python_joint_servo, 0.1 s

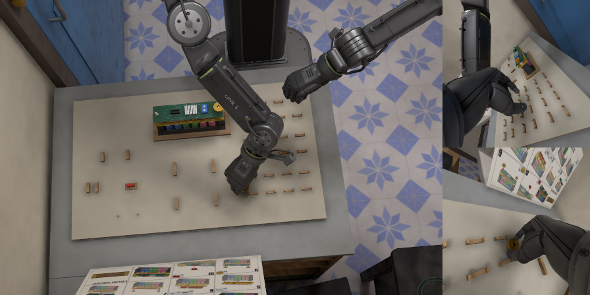R joints 56 1 -94 37 29 -66 107, 609 -96 24, 0 0 -100, 71 -71 0, 11, tips 13 23 104, 13 56 105, 5 37 60, -8 34 54, -18 33 49. L joints 57 46 -91 109 69 -29 -21, 423 47 143, 12 -13 -98, -16 98 -15, 13, tips 12 -21 105, 13 -57 105, 6 -37 62, -8 -34 55, -18 -32 50. Torso joints 922. Base. Camera 961 -103 1364, -32 -3 -95, 7 100 -6
right.servo_j([0.980, 0.015, -1.633, 0.652, 0.511, -1.153, 1.860])
right.gripper.move(0.011)
right.move_thumb(0.013, 0.023, 0.104)
right.move_index(0.013, 0.056, 0.105)
right.move_middle(0.005, 0.037, 0.060)
right.move_ring(-0.008, 0.034, 0.054)
right.move_little(-0.018, 0.033, 0.049)
left.servo_j([0.994, 0.809, -1.589, 1.910, 1.204, -0.513, -0.368])
left.gripper.move(0.013)
left.move_thumb(0.012, -0.021, 0.105)
left.move_index(0.013, -0.057, 0.105)
left.move_middle(0.006, -0.037, 0.062)
left.move_ring(-0.008, -0.034, 0.055)
left.move_little(-0.018, -0.032, 0.050)
torso.move(0.922)
base.move(0.000, 0.000, 0.000)

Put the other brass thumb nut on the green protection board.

right.servo_j([0.987, 0.030, -1.631, 0.684, 0.511, -1.170, 1.863])
right.gripper.move(0.000)
right.move_thumb(0.013, 0.033, 0.101)
right.move_index(0.014, 0.046, 0.103)
right.move_middle(0.005, 0.037, 0.057)
right.move_ring(-0.008, 0.034, 0.052)
right.move_little(-0.017, 0.033, 0.048)
left.move_thumb(0.013, -0.021, 0.105)
left.move_index(0.013, -0.058, 0.105)
left.move_little(-0.017, -0.032, 0.050)
